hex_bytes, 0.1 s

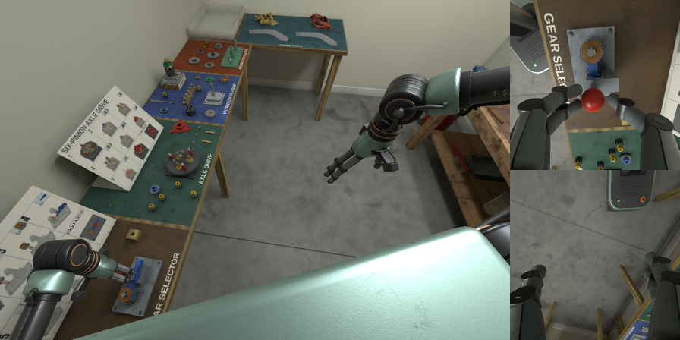R 275 487 324, 0 100 0, -97 0 -25, 126, tips 0 -75 146, 12 74 147, -12 74 147. L -424 727 101, 0 100 0, -96 0 27, 33, tips 0 26 145, 12 -24 146, -12 -24 146. Base. Camera 884, 0 83 56, 100 0 0

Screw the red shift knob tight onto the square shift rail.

8008008008008008000008008008008008008008008008008078037FE8027FF568B9A800800800800800800800800800800800800
